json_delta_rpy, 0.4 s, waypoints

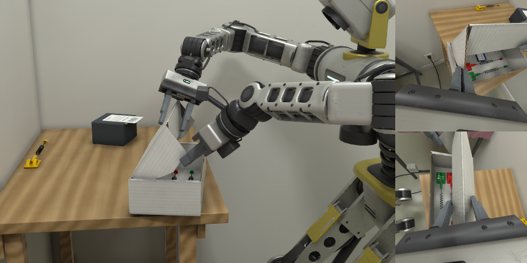R 495 -48 168, 31 51 -80, 93 0 36, 45. L 474 138 141, 61 -41 -68, -57 -82 -2, 4. Base. Camera 562 1063 485, -11 -95 -29, -99 11 1

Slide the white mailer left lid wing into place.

{"right": {"position": {"x": -7.7, "y": -3.2, "z": -9.6}, "rotation": {"roll": 0.3, "pitch": -8.8, "yaw": -1.1}}, "left": {"position": {"x": 4.0, "y": 5.3, "z": -0.8}, "rotation": {"roll": 0.9, "pitch": 2.0, "yaw": -7.7}, "grip": 0.00}, "base": {"forward": -0.1, "left": 0.0, "turn_left": 0.0}}
